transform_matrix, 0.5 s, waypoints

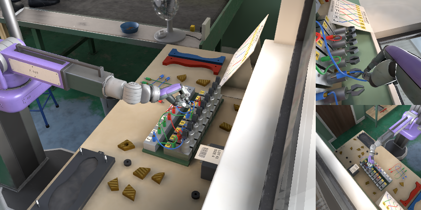R 856 90 171, 76 8 -65, 31 83 46, 0, tips 16 43 122, 17 52 120, 6 33 71, -8 28 64, -17 31 56. Base. Camera 1186 -884 962, -34 72 -61, 92 40 -4
matrix: -0.575 0.315 0.755 0.856 0.554 0.829 0.076 0.090 -0.602 0.463 -0.651 0.171; gripper: 0.000; thumb: 0.016 0.043 0.122; index: 0.017 0.052 0.120; middle: 0.006 0.033 0.071; ring: -0.008 0.028 0.064; little: -0.017 0.031 0.056
base: 0.000 0.000 0.000

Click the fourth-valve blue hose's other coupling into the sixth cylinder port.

matrix: -0.492 0.248 0.835 0.852 0.591 0.799 0.111 0.098 -0.639 0.548 -0.540 0.148; thumb: 0.024 0.087 0.088; index: 0.027 0.010 0.088; middle: 0.007 0.033 0.070; ring: -0.008 0.029 0.063; little: -0.016 0.031 0.057
